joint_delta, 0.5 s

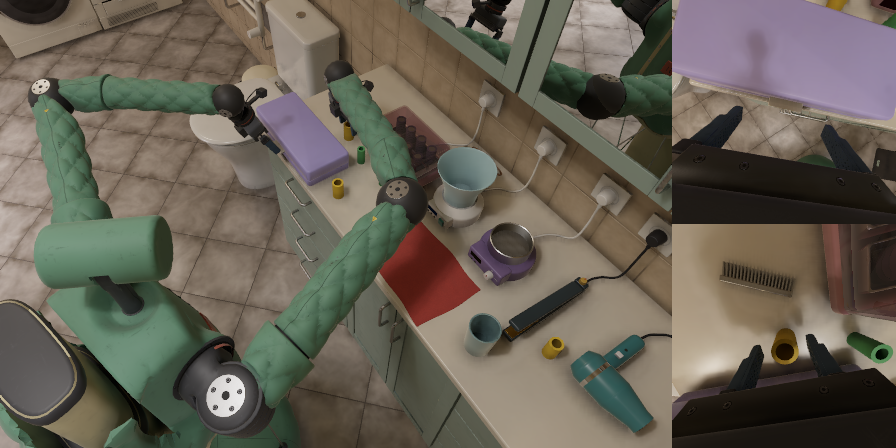R joints 102 4 -99 66 -84 85 -101, 911 177 873, 13 -4 -99, -29 -96 0, 60. L joints 118 68 -108 127 86 -71 43, 681 310 910, 40 -12 -91, -29 -96 0, 110. Torso joints 448. Base. Camera 13 -597 1990, 42 40 -81, 65 -76 -3

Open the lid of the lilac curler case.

R498499499499499499500462 B500500500
